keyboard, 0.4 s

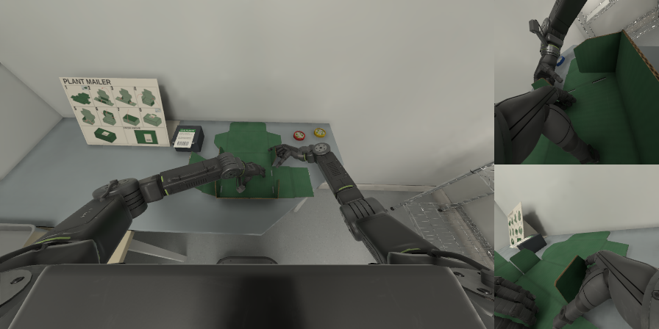R 120 604 445, -82 50 -28, -28 7 96, 62, tips 13 -11 103, 12 92 102, 5 37 62, -8 34 55, -18 33 50. L 29 624 339, 2 100 2, -87 3 -50, 81, tips 13 9 103, 17 -89 104, 3 -90 105, -10 -90 102, -23 -88 86. Base. Head 0 56. Camera 637, 0 83 56, 100 0 0

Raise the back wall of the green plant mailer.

R> a2 r28 s27 k5 e2 j5 x11 index 1 -3 1
